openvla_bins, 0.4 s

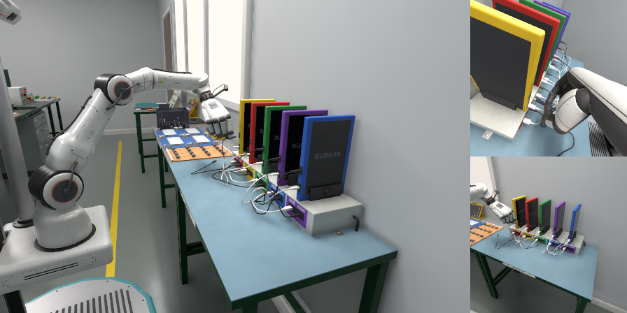R -31 -77 1194, 25 88 39, 36 29 -89, 0, tips 24 55 155, 27 73 157, 9 64 89, -14 62 79, -32 60 72. Base. Camera 452, 2 -95 -30

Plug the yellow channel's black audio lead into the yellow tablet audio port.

132 127 130 129 128 127 0 128 128 128 128 128 128 128 128 128 128 128 128 128 128 128 128 128 128
